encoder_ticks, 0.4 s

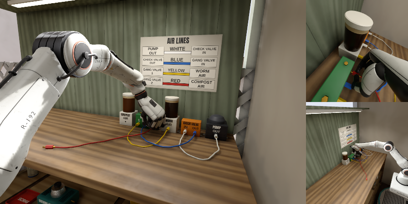R joints -3 38 68 -50 77 86, 800 -35 18, 24 22 -95, 2 -98 -22, 0, tips 24 51 155, 26 78 157, 9 64 89, -14 61 79, -31 59 72. Torso joints 376. Base. Camera 6 -312 329, 93 32 -19, 34 -94 4
2008,2479,2818,1483,2929,3030,0,24,51,155,26,78,157,9,64,89,-14,61,79,-31,59,72,376,0,0,2048

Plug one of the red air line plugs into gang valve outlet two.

2008,2497,2786,1477,2960,3019,0,29,75,142,31,55,143,9,64,89,-14,61,79,-31,59,72,376,0,0,2048
